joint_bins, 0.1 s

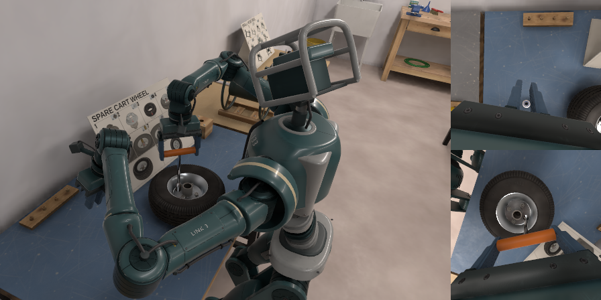R joints 110 7 -89 97 -69 91 -45, 354 54 209, -1 0 -100, 70 71 0, 100. L joints 93 71 -75 117 -98 96 34, 445 334 192, 32 9 -94, -16 -98 -14, 17. Torso joints 381. Base. Camera -83 836 844, 29 -78 -56, -91 -40 10

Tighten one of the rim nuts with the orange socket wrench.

132 128 124 128 131 124 172 209 128 128 128 128 128 128 128 40 128 128 128 128
